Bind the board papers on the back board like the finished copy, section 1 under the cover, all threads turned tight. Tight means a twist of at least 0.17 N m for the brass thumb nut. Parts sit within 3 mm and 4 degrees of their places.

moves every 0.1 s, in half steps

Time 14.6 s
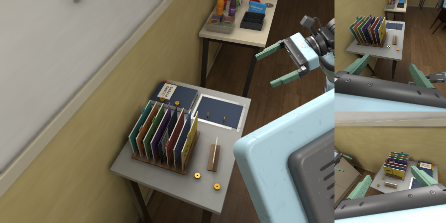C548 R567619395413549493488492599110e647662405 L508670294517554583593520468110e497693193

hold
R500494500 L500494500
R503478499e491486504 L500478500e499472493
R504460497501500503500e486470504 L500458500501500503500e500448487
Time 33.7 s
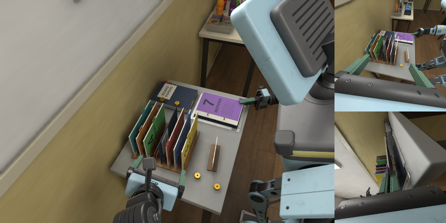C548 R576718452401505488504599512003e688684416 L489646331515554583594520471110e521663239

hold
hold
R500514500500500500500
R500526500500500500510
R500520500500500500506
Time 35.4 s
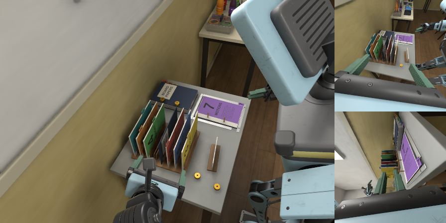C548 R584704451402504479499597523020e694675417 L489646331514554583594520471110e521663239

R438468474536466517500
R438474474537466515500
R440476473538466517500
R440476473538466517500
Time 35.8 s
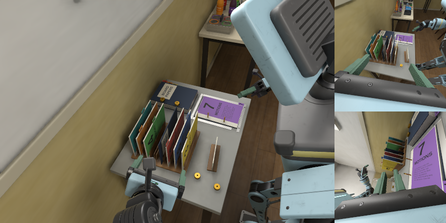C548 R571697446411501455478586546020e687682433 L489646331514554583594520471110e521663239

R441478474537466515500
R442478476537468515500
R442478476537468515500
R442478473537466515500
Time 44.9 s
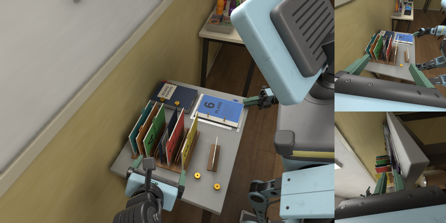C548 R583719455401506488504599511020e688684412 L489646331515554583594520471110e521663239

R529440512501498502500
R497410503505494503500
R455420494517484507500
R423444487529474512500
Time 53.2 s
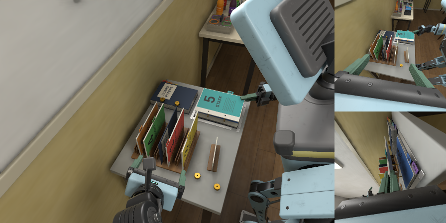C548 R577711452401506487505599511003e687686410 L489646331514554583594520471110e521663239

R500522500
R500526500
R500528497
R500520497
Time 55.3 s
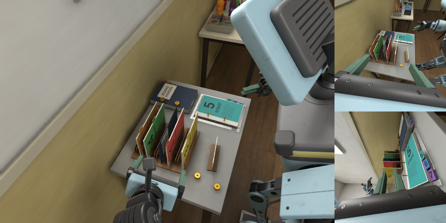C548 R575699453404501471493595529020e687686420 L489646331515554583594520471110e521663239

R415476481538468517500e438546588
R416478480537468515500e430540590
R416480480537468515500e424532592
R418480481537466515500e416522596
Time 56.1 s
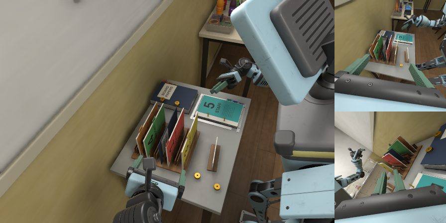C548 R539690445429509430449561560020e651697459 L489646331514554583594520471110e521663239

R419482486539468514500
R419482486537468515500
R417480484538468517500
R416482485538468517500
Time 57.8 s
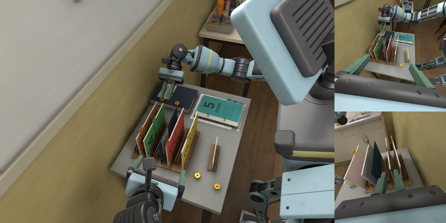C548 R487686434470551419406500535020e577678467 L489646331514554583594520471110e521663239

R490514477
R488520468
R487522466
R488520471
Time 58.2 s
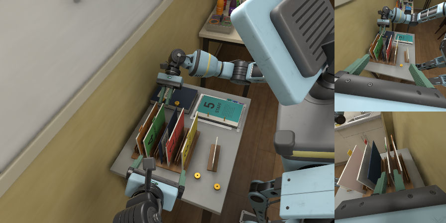C548 R484690428470551419406500535020e576680464 L489646331515554583594520471110e521663239

R490516477
R495508485
hold
hold
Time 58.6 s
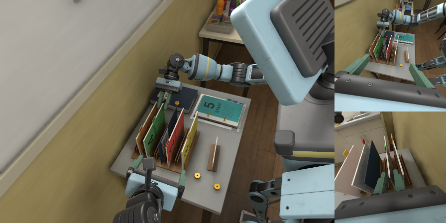C548 R483692425470551419406500535020e575681462 L489646331514554583594520471110e521663239

R500500500500500500480
R500500500
hold
hold
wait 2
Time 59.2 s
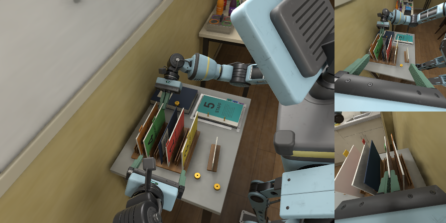C548 R483692425470551419406500535004e575681462 L489646331514554583594520471110e521663239

hold
hold
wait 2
R502478506
R505452515498500501500
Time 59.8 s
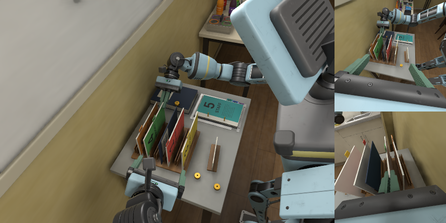C548 R483689426470551419406500535003e575681463 L489646331515554583594520471110e521663239

R507416520491500505500
R510394523478500508500e496484511
R510382523464500513500e495492504
R508384522455500515500e497500497
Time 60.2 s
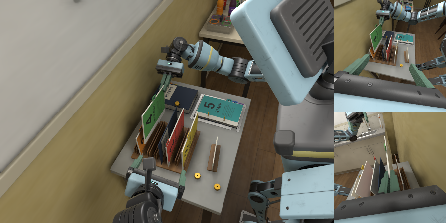C548 R485667430467533411406500535003e574677465 L489646331515554583594520471110e521663239

R510386521452500518500
R517394522451502516500
R539426524451512505500
R563466527452520491500
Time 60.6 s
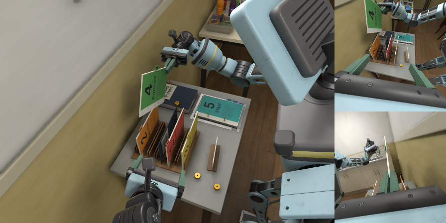C548 R491648435460498409409507540003e577681465 L488646331515554583594520471110e521663239

R586504529456524480500
R594524527462524475500
R596534525465524472500
R596536525465524469500e646552482
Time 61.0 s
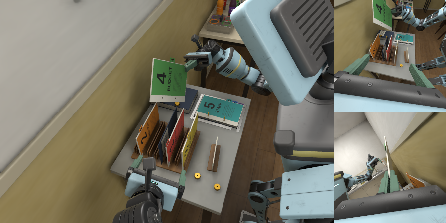C548 R511653441441483421422537551003e605697464 L489646331515554583594520471110e521663239

R596538525465524469500
R595542524467526471500
R595550521465526472500
R592556518465526472500
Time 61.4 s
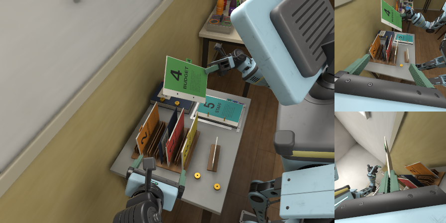C548 R531662446423480440444565551003e637703457 L489646331515554583594520471110e521663239

R591566517464526470500
R590574515465526469500
R590580512465526469500
R590584509465526472500
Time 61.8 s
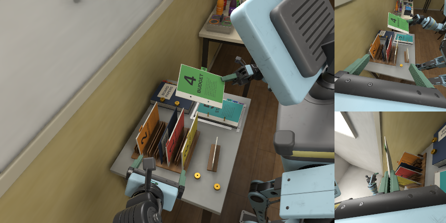C548 R551678449409487461470587540003e666700439 L489646331515554583594520471110e521663239

R589588508465526472500
R587586509465526472500e574458393
R584582509468524472500e561454405
R576576508472520477500
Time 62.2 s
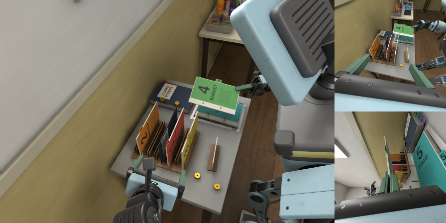C548 R570696451402499481495598520003e683690416 L489646331515554583594520471110e521663239

R555568505480516483500
R535558504487510488500
R518550503492506494500
R507542502
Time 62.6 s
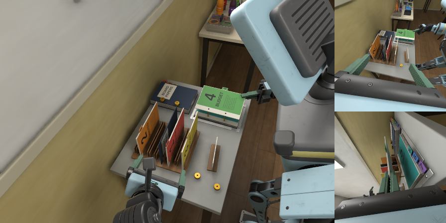C548 R576707452401506487504599511003e687686408 L489646331514554583594520471110e521663239

R502524499
hold
R500500500
hold
hold
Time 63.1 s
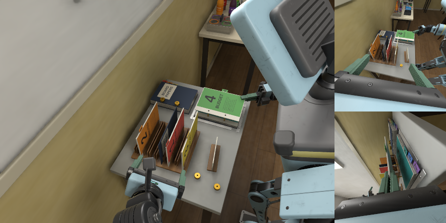C548 R577710452401506488504599511003e686687407 L489646331514554583594520471110e521663239

R498506501
R498512501
R498518501
R498522501
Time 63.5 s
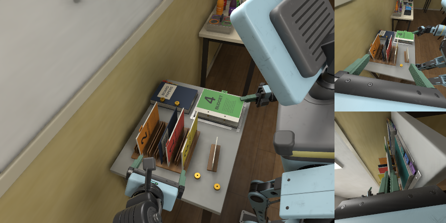C548 R576713452401505488504599511003e685689407 L489646331514554583594520471110e521663239

R499526498
R500528497
R502520499
hold
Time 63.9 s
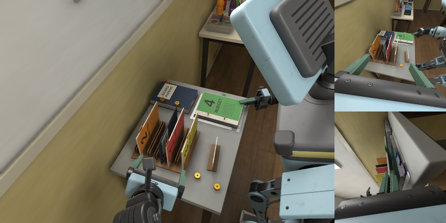C548 R576718452401505488504599511003e683691406 L489646331515554583594520471110e521663239

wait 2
R500502500
R500504500500500500510
R500504500500500500506
R503502503
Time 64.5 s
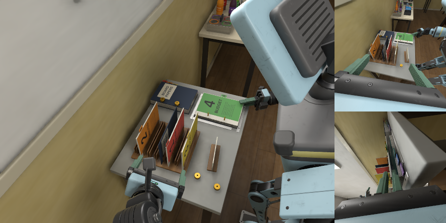C548 R576718452401506488504599511009e683691406 L489646331514554583594520471110e521663239

R518498508
R537494515500500500511
R551488519
R550476518
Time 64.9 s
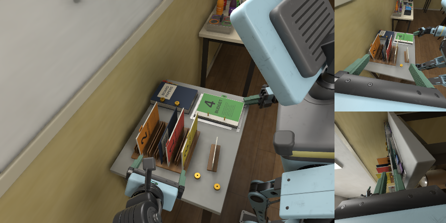C548 R583717455401506488504599511020e685688405 L489646331515554583594520471110e521663239

R530442511503498500500
R503412500507494502500
R477418486517484507500
R458444476527474513500
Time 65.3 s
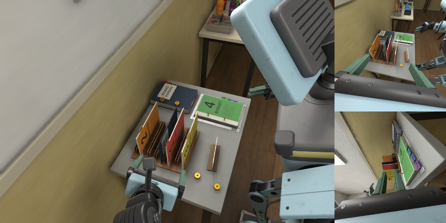C548 R586704455401505485503599515020e690682408 L489646331514554583594520471110e521663239

R448466471536468517500
R446474468538466517500
R448478468538466517500
R448478468537466515500
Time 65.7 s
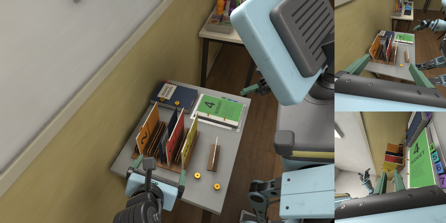C548 R574696448408501460483589542020e684689421 L489646331515554583594520471110e521663239

R450480469537468515500
R450480469537468515500
R450480469537466515500
R450482469537466515500
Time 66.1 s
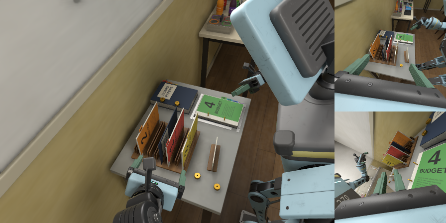C548 R563692442421505439461572557020e674694437 L489646331514554583594520471110e521663239

R448482471537466515500
R450482472537466515500e428510576
R451482474536468517500e422504572
R452484472536468517500e422496572
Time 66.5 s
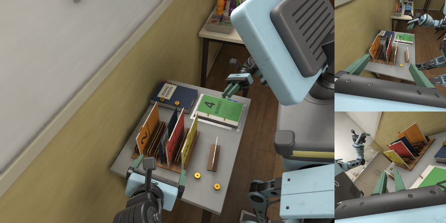C548 R552688436437516424438549561020e659696454 L489646331514554583594520471110e521663239

R452484472538466517500e415490573
R451484474538468517500
R449484475537468515500
R451484477537468515500
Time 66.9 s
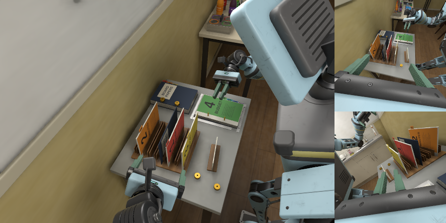C548 R542685430454532417419524554020e640693468 L489646331514554583594520471110e521663239

R452484478537468515500
R452488478534470515500
R449498475526478512500
R445510471518484508500
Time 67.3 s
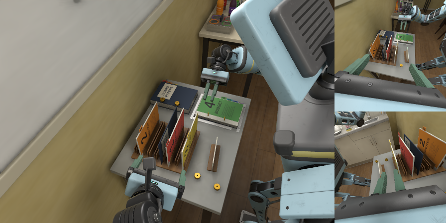C548 R531683425468548418408504539020e619689475 L489646331514554583594520471110e521663239

R452518472510492505500
R462518477
R480512489
R492504497500500500500
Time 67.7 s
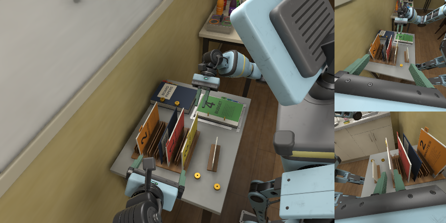C548 R523686420470551419406500535020e610690472 L489646331515554583594520471110e521663239

hold
hold
R496508490
R492514478
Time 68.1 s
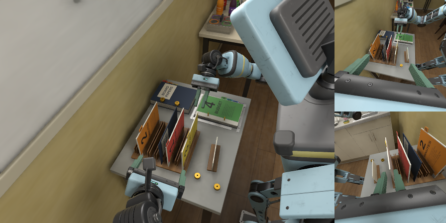C548 R523686420470551419406500535020e609691472 L489646331515554583594520471110e521663239

R488518468
R487520466e488518476
R489518469
R491516474
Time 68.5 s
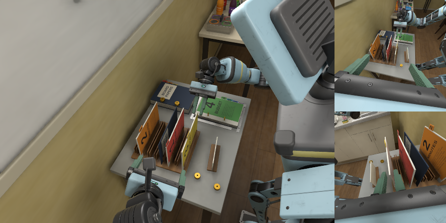C548 R520691413470551419406500535020e607694468 L489646331514554583594520471110e521663239

R495510485
hold
hold
R498500501500500500480
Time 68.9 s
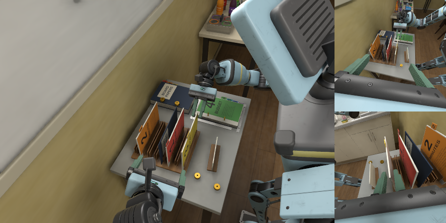C548 R519692411470551419406500535020e606695467 L489646331515554583594520471110e521663239

hold
R500500500
hold
hold
hold
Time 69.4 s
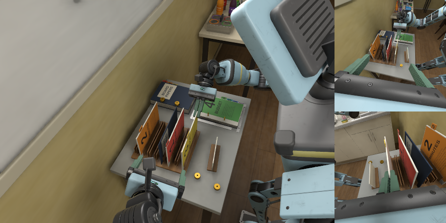C548 R519692411470551419406500535003e606695467 L489646331515554583594520471110e521663239

R502478506
R506452513498500501500
R507418520490500504500
R510396523478500508500
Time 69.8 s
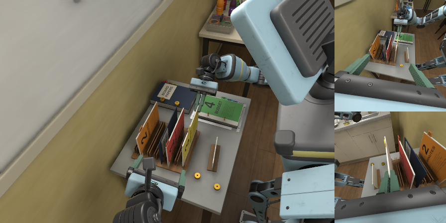C548 R520682414470549418406500535003e605692470 L489646331515554583594520471110e521663239

R508384522466500513500
R508384522456500517500
R508386522449500518500e494522478
R512394524449504515500e499528472
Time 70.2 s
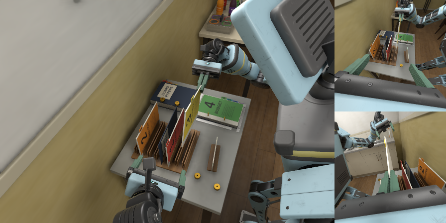C548 R522658418466519408406500535003e604692469 L489646331515554583594520471110e521663239

R525426529451512505500
R540464534454518492500
R551502538459522480500
R555524539464524473500
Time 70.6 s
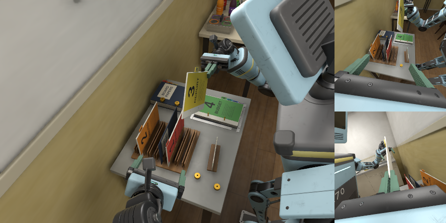C548 R530648425454490412412517544003e617700463 L489646331515554583594520471110e521663239

R558534540464526470500
R558536540464526470500
R557538538467526471500
R555542539467526471500
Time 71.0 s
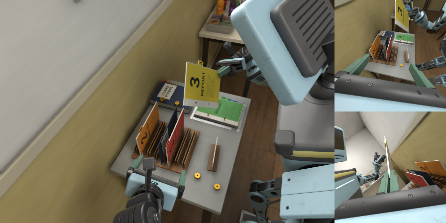C548 R542656434434481427429547552003e643703453 L489646331515554583594520471110e521663239

R554548538465526469500
R553556534464526470500
R555564529465526472500
R553570528467526471500
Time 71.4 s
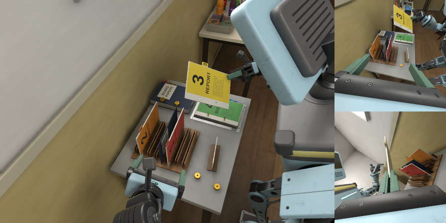C548 R554668442417481447453574548003e665701436 L489646331515554583594520471110e521663239

R552576526467526471500
R551580525465526472500
R552584524464526470500
R552584524467526471500e545464427
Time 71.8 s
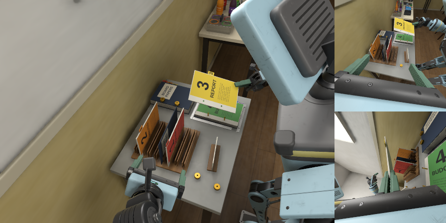C548 R565685447406491469480592533003e680694418 L489646331515554583594520471110e521663239

R551580522468524472500
R545574519472522477500
R534566515479516481500
R522560510487510488500
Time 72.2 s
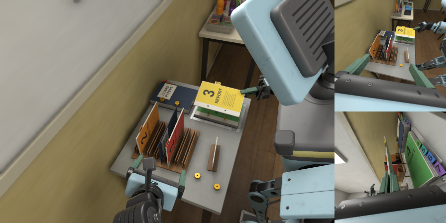C548 R575701451401504485501599515003e686687408 L489646331514554583594520471110e521663239

R510550505492506494500
R504542502
R500524500
hold
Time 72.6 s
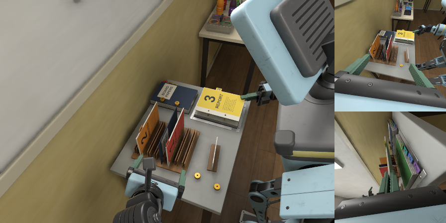C548 R576710452401506487505599511003e685688406 L489646331515554583594520471110e521663239

hold
hold
R501506502
R501512502
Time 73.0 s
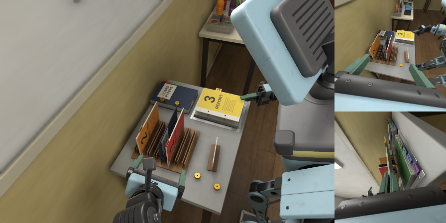C548 R576711452401506487505599511003e685689406 L489646331514554583594520471110e521663239

R498518501
R498522501
R500526500
R502526499
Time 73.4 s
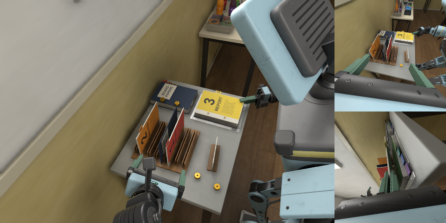C548 R576716452401506487504599511003e683691405 L489646331514554583594520471110e521663239

R502518499
hold
hold
hold
R500500500500500500510
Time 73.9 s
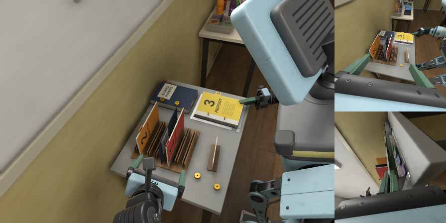C548 R577717452401506487505599511003e682691405 L489646331514554583594520471110e521663239

R500500500500500500506
hold
hold
R510498505
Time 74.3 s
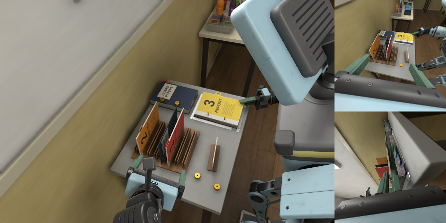C548 R577718452401506487505599511009e682691405 L489646331515554583594520471110e521663239

R529496512
R544492517500500500511
R551486522
R538460517501498502500
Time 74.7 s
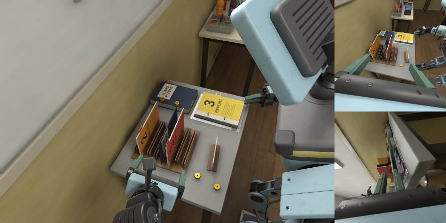C548 R585716455401506487505599511020e685688405 L489646331515554583594520471110e521663239

R514420507503496503500
R479410497511490506500
R441432487525480510500
R415458484534470515500
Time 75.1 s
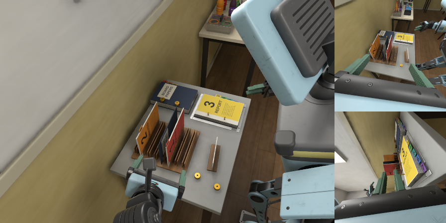C548 R581700455402504480499598520020e688685411 L489646331514554583594520471110e521663239

R408472485536466517500
R409478483537466515500
R409480481537468515500e428546591
R408480482538468517500
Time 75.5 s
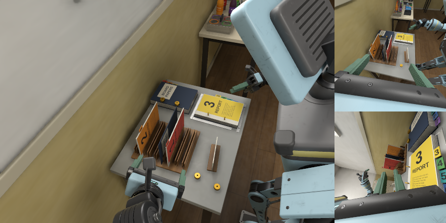C548 R561695452410501457480588544020e675695431 L489646331514554583594520471110e521663239

R409480483538468517500
R409480483538466517500
R412482484537466515500
R410482485537468515500
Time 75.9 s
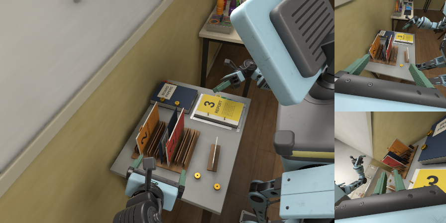C548 R542691448423506436457569558020e654700452 L489646331514554583594520471110e521663239

R410482485537468515500
R412482486537468515500
R412484486538468517500e370484549
R412484486538468517500e367478536
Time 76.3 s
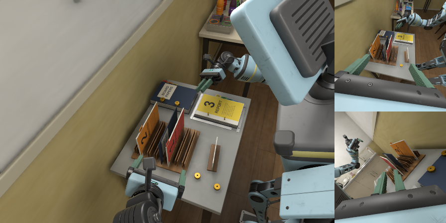C548 R525687445437516424438549561020e628697466 L489646331514554583594520471110e521663239

R412484486537468515500e366468529
R410484488537468515500e365458521
R409484489538468517500e366452510
R410482491538468517500e368444500
